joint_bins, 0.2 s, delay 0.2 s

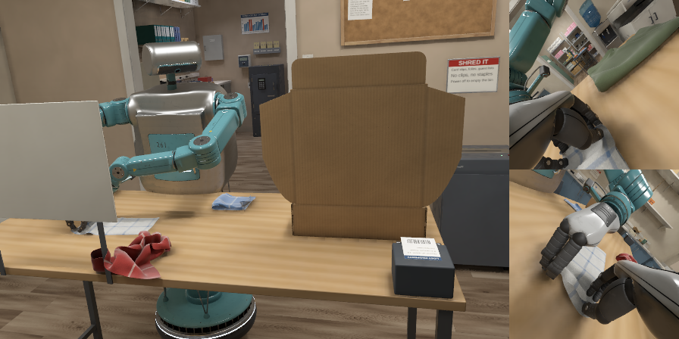R joints 92 41 -103 74 133 -55 -78, 539 -176 17, 0 8 -100, -3 100 8, 13, tips 15 33 124, 21 61 125, 4 62 125. L joints 80 3 -91 80 78 -39 -9, 445 -173 16, 1 -15 -99, -10 98 -15, 0, tips 15 -43 123, 21 -57 125, 4 -56 125. Torso joints 255. Base. Camera 1636 756 536, -93 -27 -27, -26 96 -7

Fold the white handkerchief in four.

132 131 127 131 124 126 131 77 128 127 128 128 130 128 128 130 128 132 128 130 131 129 124 131 0 128 128 128 128 128 128 128 128 128 128 128 128 128
